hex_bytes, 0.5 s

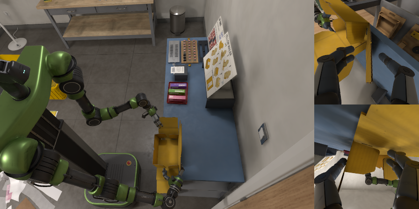R -15 1313 362, -13 47 87, -90 31 -30, 95, tips 0 -56 146, 12 55 146, -12 55 147. L -88 1281 667, 50 56 -66, 4 75 67, 57, tips 0 38 145, 12 -37 147, -12 -37 146. Base. Camera 2155, -7 83 55, 100 9 0

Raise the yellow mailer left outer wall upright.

8008008008008008004218008008008008008008008008009077EA6EF80080080088C800800800800800800800800800800800800
